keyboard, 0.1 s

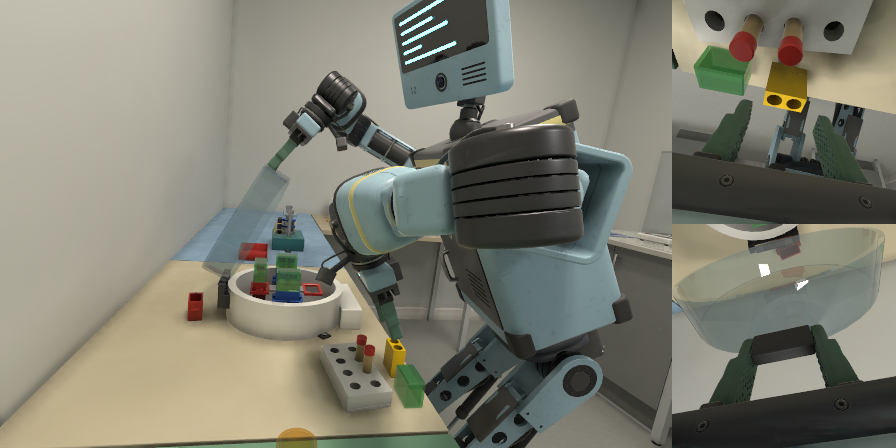R -137 11 789, -59 80 -11, 17 0 -99, 50. L 125 270 589, 40 91 6, -15 0 99, 59. Base. Camera 366, 2 17 99, 99 -10 0

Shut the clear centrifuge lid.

R> d25 f14 w5 l3 x7
